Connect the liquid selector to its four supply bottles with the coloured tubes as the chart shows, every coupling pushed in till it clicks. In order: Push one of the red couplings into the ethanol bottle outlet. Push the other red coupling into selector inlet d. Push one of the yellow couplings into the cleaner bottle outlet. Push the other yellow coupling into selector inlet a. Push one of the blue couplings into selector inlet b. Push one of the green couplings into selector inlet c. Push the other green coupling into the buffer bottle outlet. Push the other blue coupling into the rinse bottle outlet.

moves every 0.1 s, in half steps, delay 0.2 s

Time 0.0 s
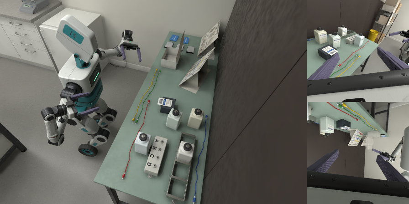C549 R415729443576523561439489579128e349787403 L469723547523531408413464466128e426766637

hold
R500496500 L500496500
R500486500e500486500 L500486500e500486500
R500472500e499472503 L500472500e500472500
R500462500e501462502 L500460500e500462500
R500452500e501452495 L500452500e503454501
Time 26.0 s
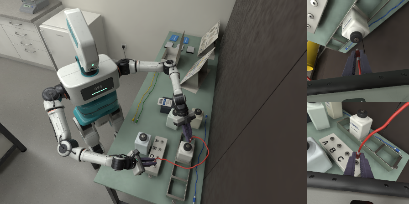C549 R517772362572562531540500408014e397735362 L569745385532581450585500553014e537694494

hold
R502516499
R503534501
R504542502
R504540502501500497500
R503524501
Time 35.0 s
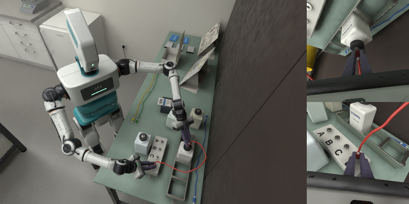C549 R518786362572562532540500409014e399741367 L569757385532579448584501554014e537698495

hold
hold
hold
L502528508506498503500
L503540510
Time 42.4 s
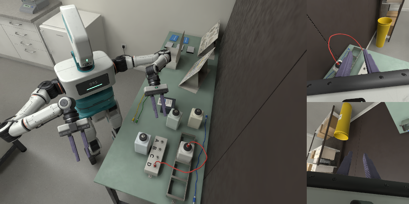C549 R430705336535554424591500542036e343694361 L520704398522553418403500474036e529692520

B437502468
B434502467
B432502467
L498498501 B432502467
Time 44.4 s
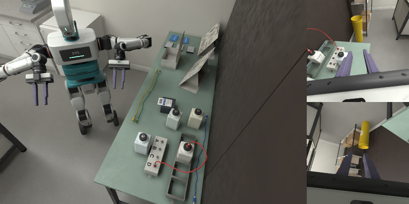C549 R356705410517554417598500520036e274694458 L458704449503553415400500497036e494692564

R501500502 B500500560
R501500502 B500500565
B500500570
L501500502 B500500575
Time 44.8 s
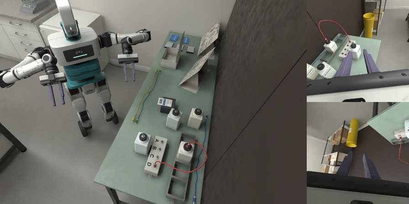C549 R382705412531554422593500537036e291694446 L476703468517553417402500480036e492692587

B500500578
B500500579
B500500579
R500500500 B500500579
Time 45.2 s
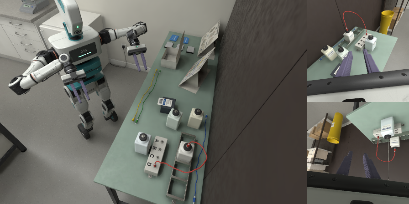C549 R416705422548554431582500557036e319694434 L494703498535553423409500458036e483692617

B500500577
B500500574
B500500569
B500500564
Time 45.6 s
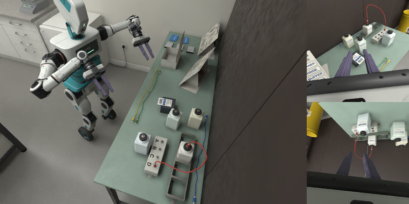C549 R448705440563554444566500575036e351694429 L505703533553553434422500438036e466692645

B500500557
B500500550
L499500498 B500500542
R497500499 L501500497 B500500534
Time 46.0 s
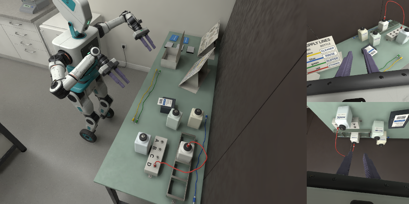C549 R470705459572554457551500586036e377694430 L508703561564553445435500424036e447692665

L501500497 B500500524
R499500498 B500500514
R498500497 L500500496
hold
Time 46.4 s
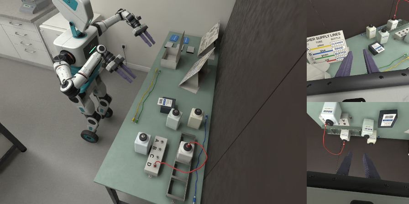C549 R478705470576554464543500590036e391694433 L508703575569553451442500418036e436692674

hold
hold
R503504501500500500490 L503498501500498500495
R511522496502502499500 L515492494501494502500
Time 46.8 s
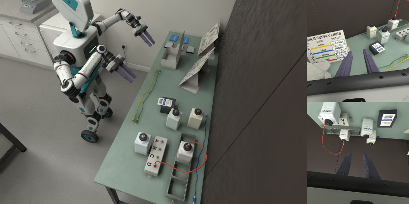C549 R478705470576554465542500591036e391694433 L508703575569553451442500418036e436692675

R523548492506506499500 L529494490502486503500
R530576488512514498500 L541536495504470507500
R533596486516522496500 L548582503504456511500
R536604482517526493500 L546598513504450511500
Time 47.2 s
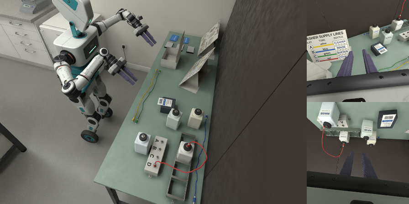C549 R482712469575555464545496589026e392697433 L512703574572555458449500414031e439690671

R538602478518530492500 L542590522504448511500e542506441
R541592467517534493500 L537580532501446511500e537508444
R542586457515538494500 L537572541500446509500e532510447
R513582446511544496500e523522519 L538568547499446510500
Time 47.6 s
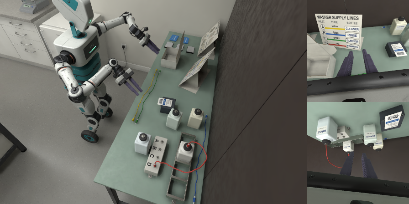C549 R490734465569557456563483576026e396708436 L522723578576563488485499401031e449691659

R478578441505548497500e516498512 L541562548498446508500
R448572454500550500500e518482511 L542558545499446505500
R432574474498550504500e529488523 L544560544500446504500
R435574498496550509500e551490545 L536568544501446502500
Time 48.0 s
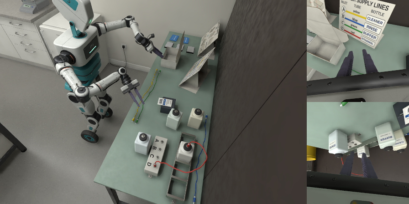C549 R490752453553559438584477549026e402712441 L530738588571568518526498403031e455694648

R446574522495550512500e569492569 L525574539501446497500
R467566547495550515500e580502597 L505582536504446495500
R487560562496548516500e585506624 L485584534506448494500
R498558561498542517500e566514624 L470578528506454494500
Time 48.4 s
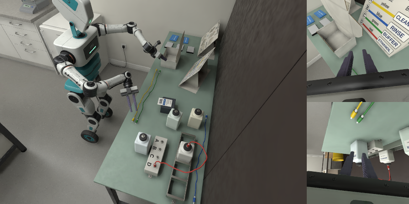C549 R477769454522558422597484515026e412710450 L537753597557569545563499423031e461701633

R505554550501534513500e547522616 L463570524507462496500
R507556540501528511500e529536608 L459568521509464495500e498530453
R502562520503524510500 L451580523511462496500
R497560499502520508500 L447586528510462497500
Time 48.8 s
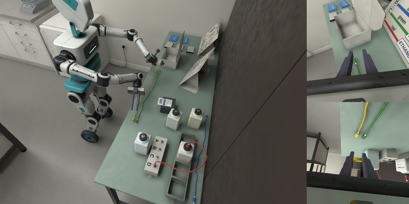C549 R477781466491557418599495485026e426714477 L530770603540564565585499448031e462711621

R498536492 L453582527508470498500
R501510497 L467566523506478499500
L482536513
hold
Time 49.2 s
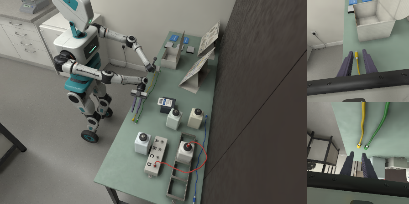C549 R476791467478557421596500473026e427723494 L521786608525559577595500469031e460721611

R501500497
L502500499500500500500
hold
hold
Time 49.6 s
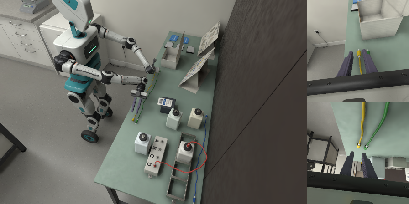C549 R477791467479557421597500474026e427723493 L519791610521557579597500474031e459724609

R496518484500502500500 L505518518500502500500
R491538468500504500500 L510538534500504500500
R490542466500504500500 L511542535
R492536474502504499500 L509536525500502500500
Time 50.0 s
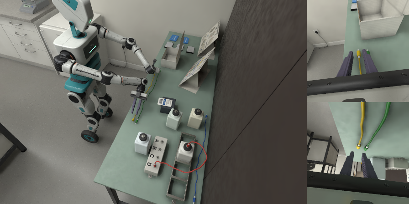C549 R476794465478557421596500473026e427724493 L519794612522557579596500473031e459725610

R495530482 L504528516
R497524490500500500500 L503524510
R500514496
hold
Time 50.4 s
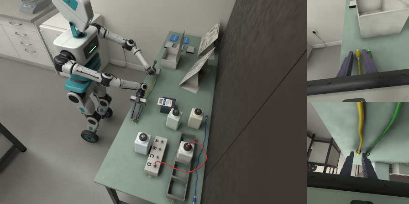C549 R475801459476558422596500471026e426729494 L521801617523557579596500472031e457729611

hold
L500500500
R501498502500500500474 L500500500499500498469
hold
R500500500
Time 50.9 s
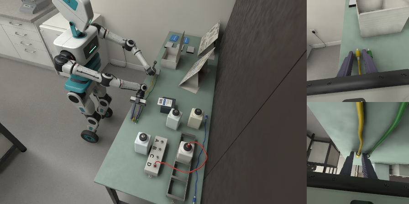C549 R474802459477558422596500471026e425730495 L521802617523557579596500472031e457730611

hold
hold
hold
hold
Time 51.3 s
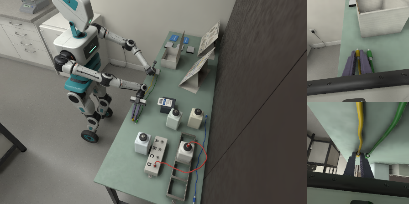C549 R475802459477558422596500471014e425730495 L521802617523557578596499472014e457730611

hold
R505466513503500498500 L499470503498500501500
R510434529507500496500 L499440505495498503500
R514424552522504485500 L495428515488492502500
R518432572536508477500 L491430524481486504500
R520442580543512475500 L489434534473480506500
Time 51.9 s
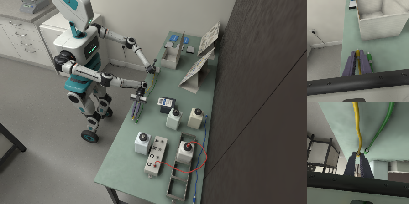C549 R476795462478560423596499472014e427724489 L521796618523559577596499472014e459725616

R520452580545514474500 L489442541469478506500
R520460580546514476500 L487452546468478504500
R520464583548512479500 L488458548468478504500
R520466583549512481500 L493458545467476503500
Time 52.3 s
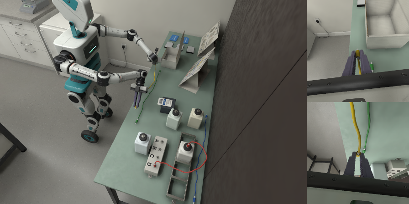C549 R480782479486583446593491463014e426712477 L519781625512573567599498485014e460715632

R520464583548514484500 L496456537466476501500
R517462587549514486500 L497454532466476501500
R517460591550512487500 L496452530467476498500
R517454599551508489500 L495452528466476496500
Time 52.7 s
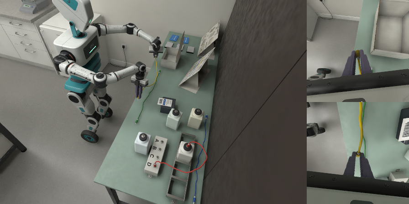C549 R484774497496598480587494451014e424709470 L517772634501588547600498503014e456709647

R517448603550506490500 L495450528468478495500
R516446608542502490500 L494450529468478495500
R514444609535498489500 L492450530467476494500
R513444608525494488500 L489448534467476491500
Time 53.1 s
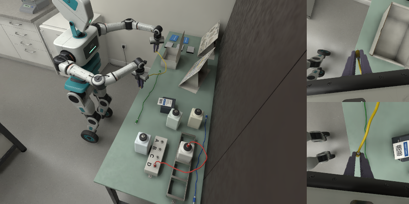C549 R487764519504598518583507445014e423710467 L516761641497597523598499521014e451705657

R511444604518490487500 L488446535469478490500
R512442601511488487500 L488442535468478488500
R510440598505486488500 L488436535468478488500
R506430587500486488500 L489428534471478486500
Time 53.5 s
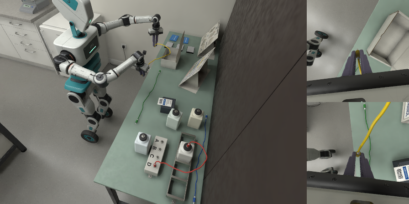C549 R490752542510592538586511451014e425709473 L513749648502600498592499538014e443702668

R500420569498486488500 L490426531473478485500
R491406544497488490500 L490424527476480486500
R480402525498492492500 L492426523480484486500
R475418512 L494432517485488490500
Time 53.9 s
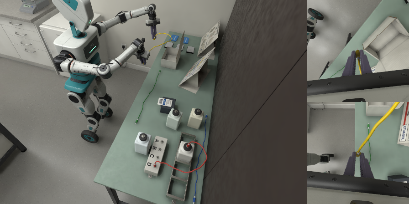C549 R491736561514591540592504460014e429700486 L511734655515596477585500553014e433700678

R474446508 L495442515489490493500
R487474505 L498466508
R495492503 L501490502499498498500
R500500500
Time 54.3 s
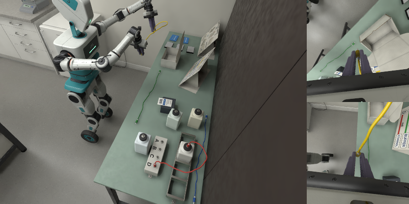C549 R486719565516590540593500463014e429690489 L509719659526591468579500562014e428698681

L500502500
hold
hold
hold
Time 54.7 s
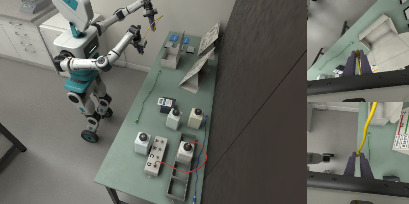C549 R485718565515590540593500464014e429690489 L509718660527591467578500563014e428697681

hold
hold
hold
hold
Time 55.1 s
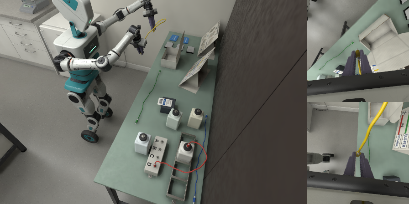C549 R485718565516590540593500464014e429690489 L509718660527591467578500563014e428697681

hold
hold
hold
hold
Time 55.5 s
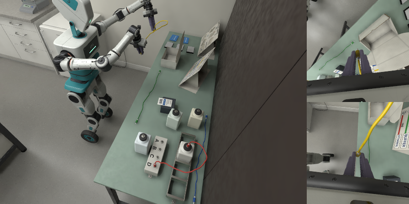C549 R485718565515590540593500464014e429690489 L509718660527591467578500563014e428697681

hold
hold
hold
hold
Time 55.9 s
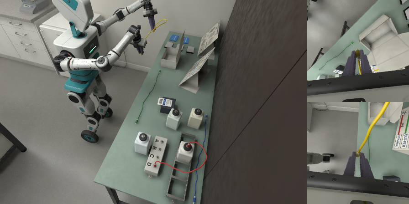C549 R485718565516590540593500464014e429690489 L509718660527591467578500563014e428697681

hold
hold
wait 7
B501500496
B502500487
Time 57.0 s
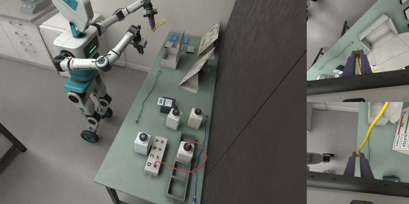C549 R485718565516590540593500464014e429690489 L509718660527591467578500563014e428697681

B504500476
R501500497 L502500496 B507500466
B509500456
L502500496 B510499448
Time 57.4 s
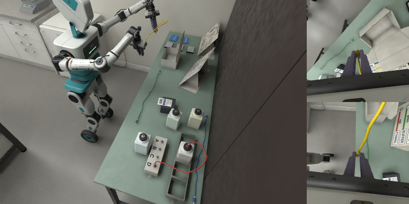C549 R486718559518590539591500459014e427690486 L515718652525591466581500558014e434697678

B511499440
R498500497 B512499434
L501500497 B513499428
B514499425
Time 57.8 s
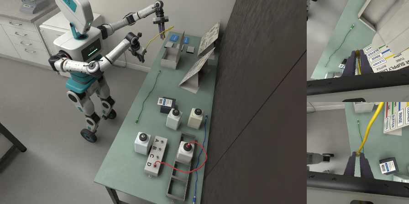C549 R488718535524590535583500444014e418690475 L533718622519591462590500544014e455697663

B514499423
L500498500499502498500 B514499422
B514499423
B514499425
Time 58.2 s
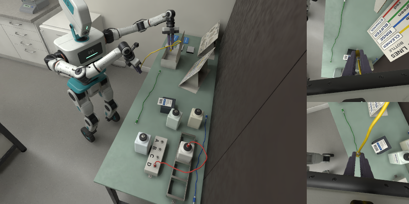C549 R484718503531590529568500427014e402690460 L547718577509591459598500522014e481697635

R500500500498500501500 B513499429
B512499434
L499500503 B511500440
B510500448
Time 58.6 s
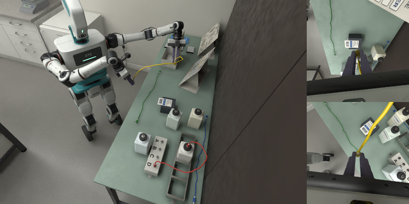C549 R475718476536591522552500414014e384690450 L552718536501591458600499501014e500697603

R501498502 B508500457
L501498502498498501500 B506500466
L499498503 B504500476
R502500503 L500500504 B503500487
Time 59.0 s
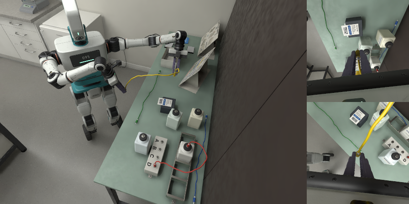C549 R463718455539591515536500407014e370689446 L549718501494591458599499484014e509697578

L502500503 B503500497
B510500505
B522500511
R502502496 B534500515
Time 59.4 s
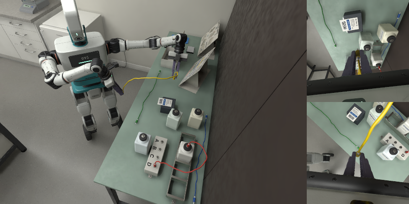C549 R460718452540591514533500406014e366689445 L548718495492590458598500481014e511698570

L501504495 B545501519
R502502499502498499500 B553501522
R503500501 L501502502 B559501525
B563501527
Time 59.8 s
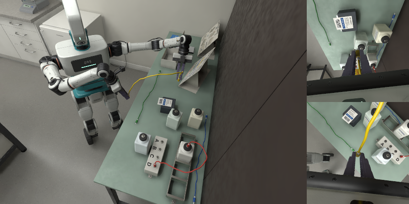C549 R472718442539591516538500407014e376689433 L557717489495590457599499486014e516698564

B564502528
B562502528
B559502526
B553501523
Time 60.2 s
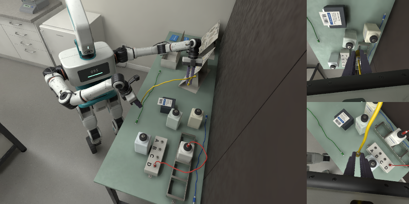C549 R494718426538590520546500411014e398689409 L575718480498590457600500495014e526698552

L500498500 B545501520
B535501516
R497498502 L498498501 B524500511
B512500505
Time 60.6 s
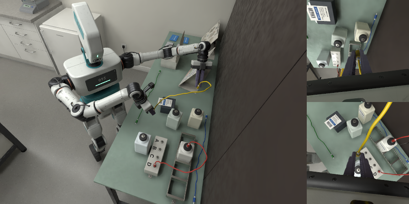C549 R512718414536590522552500415014e419689391 L589718474501590457600500501014e537698542

hold
hold
hold
hold
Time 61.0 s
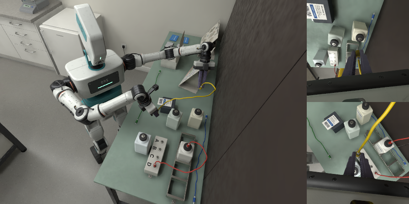C549 R516718412536590523553500415014e425689385 L592718473501590457600500503014e540698539

hold
hold
hold
hold
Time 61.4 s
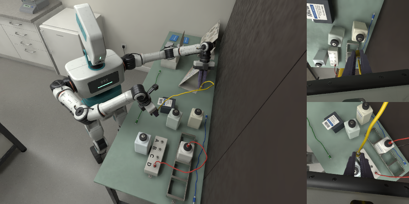C549 R516718412536590523553500415014e425690385 L592718473501590457600500503014e540698539

hold
hold
hold
hold
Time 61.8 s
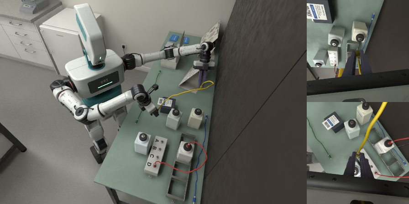C549 R516718412536590523553500415014e425690385 L592718473502590457600500503014e540698539

hold
hold
hold
hold
